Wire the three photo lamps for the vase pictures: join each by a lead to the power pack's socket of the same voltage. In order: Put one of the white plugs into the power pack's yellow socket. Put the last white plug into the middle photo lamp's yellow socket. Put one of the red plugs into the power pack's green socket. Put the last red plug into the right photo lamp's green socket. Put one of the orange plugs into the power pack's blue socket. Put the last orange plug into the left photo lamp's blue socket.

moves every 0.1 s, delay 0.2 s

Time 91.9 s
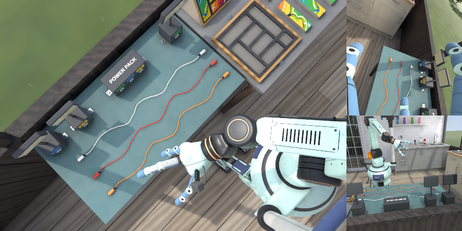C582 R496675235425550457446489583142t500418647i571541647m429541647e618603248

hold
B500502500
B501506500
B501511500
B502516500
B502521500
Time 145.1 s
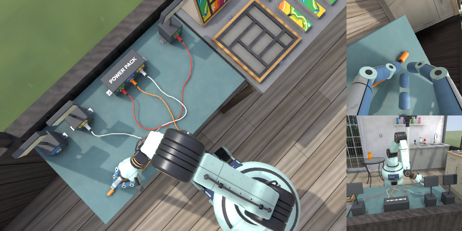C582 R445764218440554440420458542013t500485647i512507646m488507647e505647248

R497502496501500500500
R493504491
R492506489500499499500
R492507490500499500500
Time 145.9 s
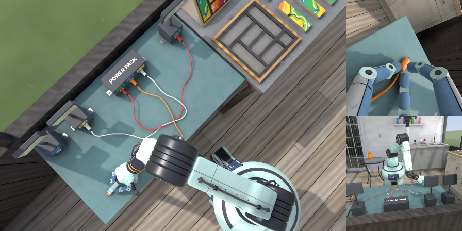C582 R441768213441554440419458541012t500485647i512507646m488507647e501651246

hold
hold
R500502500t500504500i497498500m504497500
R500503500
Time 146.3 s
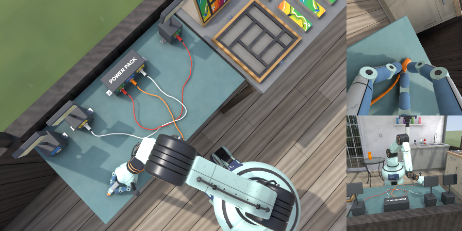C582 R441768213441554440419458542012t500486646i512507646m488508647e501651246

Rt500500501i500499500m500499500
Rt500501499i497498498m503496497
Rt500504498i493496496m507494495
R500502500t500504497
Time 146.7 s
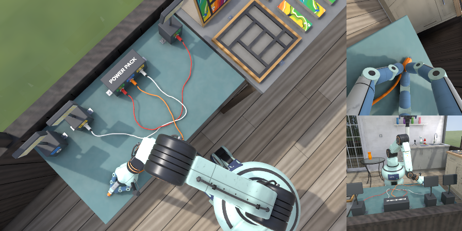C582 R442769213441554440419458542006t500490646i510505646m491507647e501652246

Rt500505498
hold
Rt500503499i497499499m505495497
R499497501t500504498i496498498m506495497
R498492501501501500500
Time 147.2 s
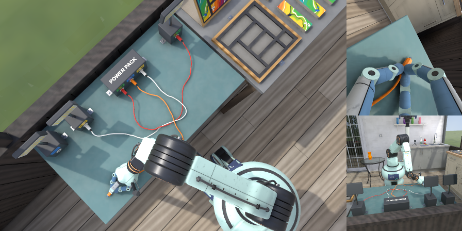C582 R442769213441554440419458542003t500491646i507504644m492507646e500652246

R496486502502505499500
R492481504502509497500t500503498i499499499m504496497
R486479506504515496500
R481481509505520495500t500503499
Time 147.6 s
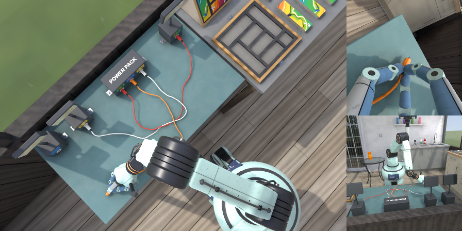C582 R439764215438556445422459547002t500490646i506503644m492507646e503646243

R478484511504525493500i498499499m505495497
R475486512504528493500
R473489513503530494500t500505498i497499499
R471492514502531495500i496498498m506494496
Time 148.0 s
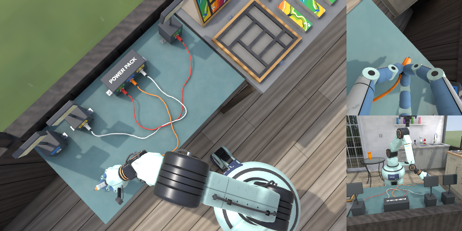C582 R430756220429565473439462569002t500490646i506503644m492506646e507636234

R471495514501531498500t500506497m507494496
R471497514500531500500
R470499514501531503500
R470501514502531505500
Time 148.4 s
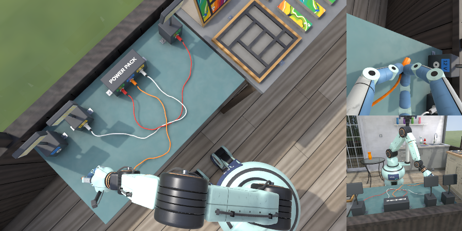C582 R417754228427568506474464589002t500490646i506503644m492506646e505635225

R470504515503530507500
R471506515505529509500
R474508515507526509500
R477510513507522508500
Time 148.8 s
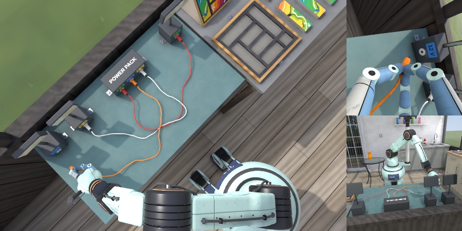C582 R404754235431560540518461590001t500490646i506503644m492506646e497645216

R481511511506517507500
R485511510506513506500
R489511508504509504500t500504498i497499499m505495497
R492510506502505502500t500505498m506494496
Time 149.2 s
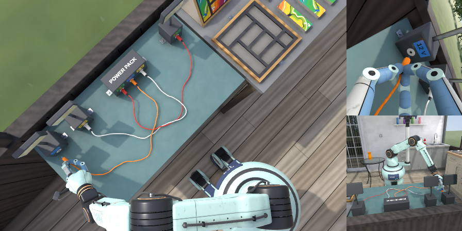C582 R396758241439549562545457578001t500490646i506503644m492506646e488660210

Rt500504498i499500499m504496497
R499502501501500500500
R500500500
hold
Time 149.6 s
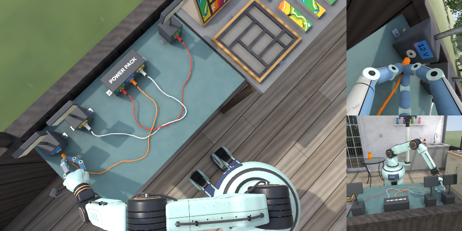C582 R394761242441547566549456575002t500490646i506503644m492507646e486665210

Rt500502499i500500501m503496498
R498500502
R497500504500501501500
R496501504
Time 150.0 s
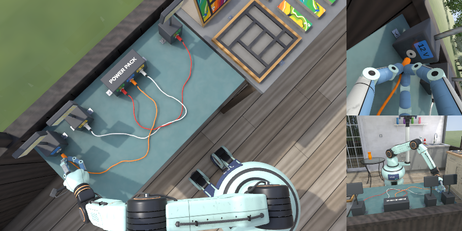C582 R394761243441547566549456575003t500490646i506503645m492507646e486666210

R496501504
R496500504t500504499i498499499m504495498
R496500505t500504498m505495497
R494500506501500501500
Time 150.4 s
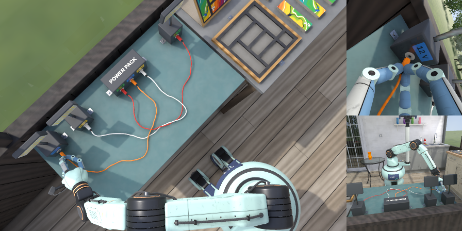C582 R392761244441546566550456575003t500490646i506503645m492507646e486667211

R491500508503500502500t500505498i497499499m506495497
R489501510505500503500t500505498
R489501511506500505500i497499499
R492502509504500504500
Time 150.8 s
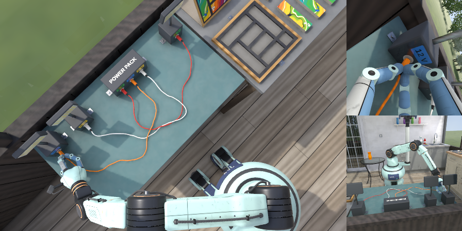C582 R390761246440543568551454573002t500490646i505503644m491506646e485670211

R492501508m507495496
R496501504
R501500499
R502500499
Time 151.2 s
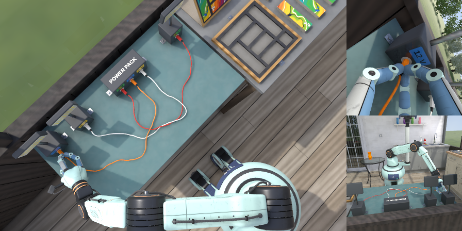C582 R390761246439539569552454572002t500491646i505504644m491506646e484672211

hold
hold
Rm507495497
Rt500504498i499499499m506496497
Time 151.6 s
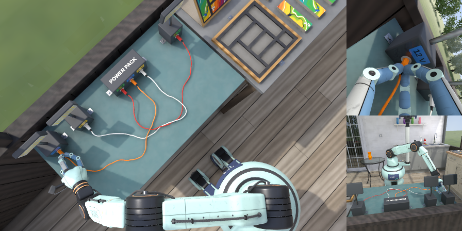C582 R391761246439538570553454571002t500490646i505503645m491506646e484671210

R500499500t500500499i503501500m502498498
R500498499t500492500i510505501m494502499
R502492498499500499500t500486501i515509502m488506500
R504485496496500497500t500486501i514508502m487506501
R506479494492499493500
R509474492489499490500
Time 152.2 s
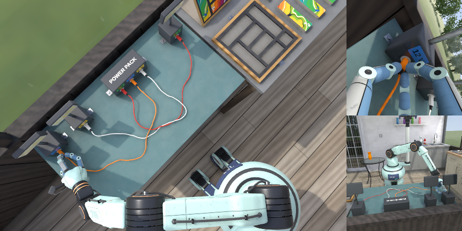C582 R391759245439540569552454572021t500480647i515509646m485509646e486667210

R516467486487498487500
R521461480486496486500
R524461478489496489500
R524469479493497493500
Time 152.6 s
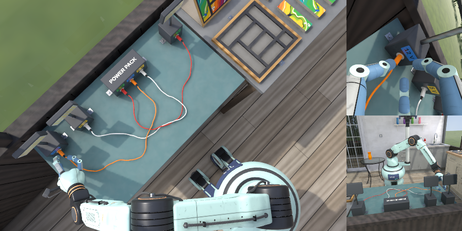C582 R397747240445559559543460581035t500474647i522512647m478513647e495647212

R519478482496498496500
R513486488497499497500
R507493494
hold
